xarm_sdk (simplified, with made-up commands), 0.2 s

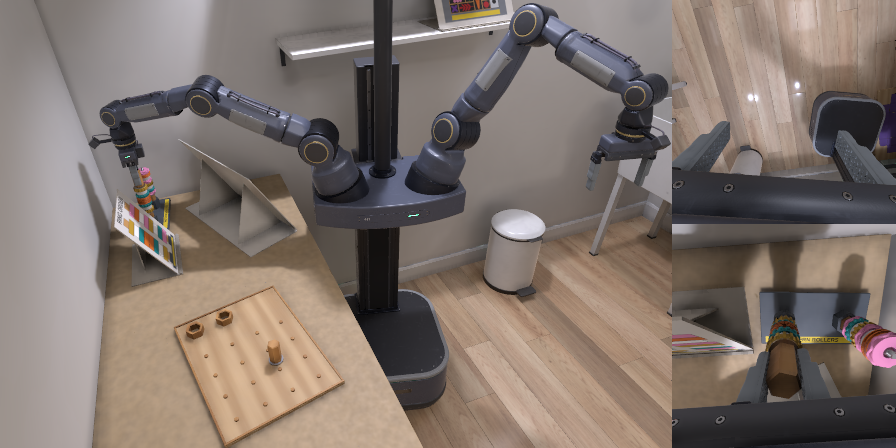R -74 -798 998, 0 0 -100, -96 -27 0, 27. L 387 497 1120, 0 0 -100, 0 -100 0, 110. Base. Camera 1331 -228 1730, -82 4 -57, 8 100 -5
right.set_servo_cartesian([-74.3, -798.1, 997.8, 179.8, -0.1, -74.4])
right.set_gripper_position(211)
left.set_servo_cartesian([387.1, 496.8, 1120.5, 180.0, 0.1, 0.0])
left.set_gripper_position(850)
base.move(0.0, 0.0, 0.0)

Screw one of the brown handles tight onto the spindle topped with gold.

right.set_servo_cartesian([-74.2, -797.7, 997.9, 179.9, -0.1, -71.3])
right.set_gripper_position(343)
left.set_servo_cartesian([387.1, 496.9, 1120.4, 179.9, 0.1, 0.0])
